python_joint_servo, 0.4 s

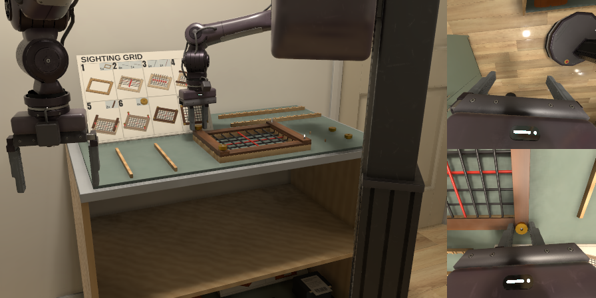R joints 34 60 -47 82 -78 -23 147, 446 -397 60, 0 0 -100, 74 67 0, 32. L joints 107 60 -128 103 -65 3 -111, 449 329 162, 0 0 -100, -88 -47 0, 110. Torso joints 830. Base. Camera -15 939 463, 26 -91 -32, -96 -27 0
right.servo_j([0.597, 1.040, -0.816, 1.424, -1.359, -0.404, 2.566])
right.gripper.move(0.032)
left.servo_j([1.863, 1.043, -2.240, 1.799, -1.134, 0.050, -1.940])
left.gripper.move(0.110)
torso.move(0.830)
base.move(0.000, 0.000, 0.000)

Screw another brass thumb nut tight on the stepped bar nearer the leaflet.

right.servo_j([0.659, 1.073, -0.924, 1.444, -1.314, -0.359, 1.638])
